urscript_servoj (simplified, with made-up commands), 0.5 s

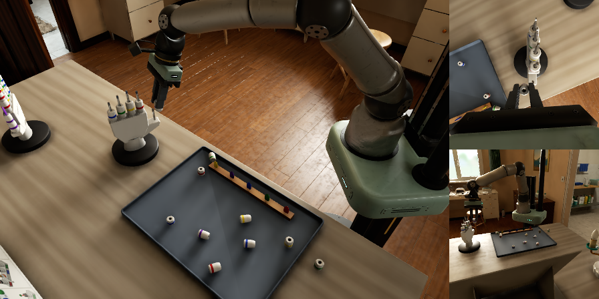R joints -24 42 -55 89 56 62 107, 651 -81 174, 30 15 -94, 45 -89 0, 19. Torso joints 527. Base. Camera 531 684 743, -6 -70 -71, -100 8 1
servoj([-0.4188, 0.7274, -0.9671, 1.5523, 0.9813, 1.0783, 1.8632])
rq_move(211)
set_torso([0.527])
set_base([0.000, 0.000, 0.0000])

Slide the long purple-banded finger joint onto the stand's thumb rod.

servoj([-0.3737, 0.7690, -0.9662, 1.4720, 0.9957, 1.0938, 1.9321])
rq_move(254)
